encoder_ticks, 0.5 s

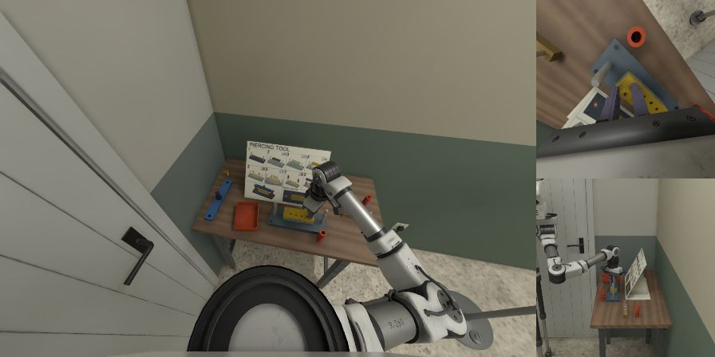R joints 87 65 -90 119 -112 102 165, 616 -174 89, 0 -1 -100, -72 69 0, 20. Torso joints 609. Base. Head 0 49. Camera 248 0 712, 66 0 -75, 0 -100 0
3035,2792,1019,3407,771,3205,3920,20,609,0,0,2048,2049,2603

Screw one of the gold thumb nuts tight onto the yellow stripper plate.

3035,2792,1019,3410,769,3202,3916,35,609,0,0,2048,2049,2603
